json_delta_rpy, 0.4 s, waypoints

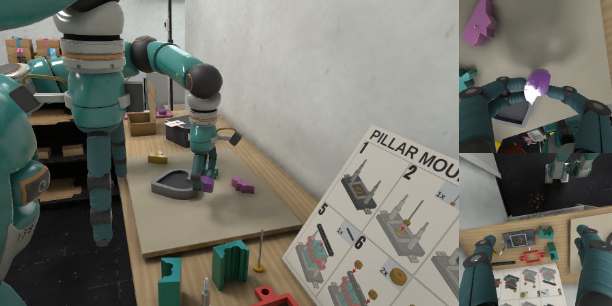R 330 -290 230, 0 0 -100, 0 100 0, 126, tips 0 -75 146, 12 74 147, -12 74 147. L 499 18 70, 0 0 -100, -39 -92 0, 28, tips 0 25 129, 12 -21 131, -12 -21 130. Base. Camera 375 -671 437, 24 89 -38, 97 -24 5

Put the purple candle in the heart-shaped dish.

{"right": {"position": {"x": -0.1, "y": -0.1, "z": 0.0}, "rotation": {"roll": -0.1, "pitch": 0.0, "yaw": 0.0}}, "left": {"position": {"x": -32.3, "y": 58.3, "z": -4.0}, "rotation": {"roll": -0.1, "pitch": 0.6, "yaw": -32.7}, "grip": 0.11, "thumb": {"thumb_x": 0.0, "thumb_y": -5.0, "thumb_z": -2.0}, "index": {"index_x": 0.0, "index_y": 4.6, "index_z": -1.4}, "middle": {"middle_x": 0.0, "middle_y": 3.5, "middle_z": -1.4}}}
